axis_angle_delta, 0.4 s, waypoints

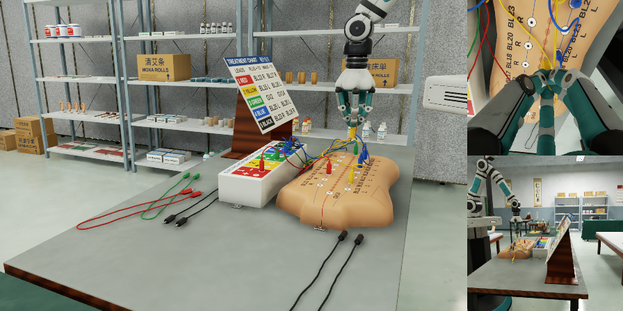R 338 285 193, 1 0 -100, -100 -7 -1, 1, tips 0 -5 149, 7 0 146, 6 8 147, -3 9 148, -5 1 148. Base. Camera -565 947 395, 91 -31 -27, -32 -95 -1

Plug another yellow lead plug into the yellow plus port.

position: -7.8 0.4 -2.8; rotation: 0.00 0.02 1.00 18.8; gripper: 0.1; thumb: 0.0 1.2 -0.8; index: -1.3 0.3 -0.8; middle: -0.9 -1.2 -0.8; ring: 0.7 -1.4 -0.9; little: 1.6 0.3 -0.7
base: 0.0 0.0 0.0
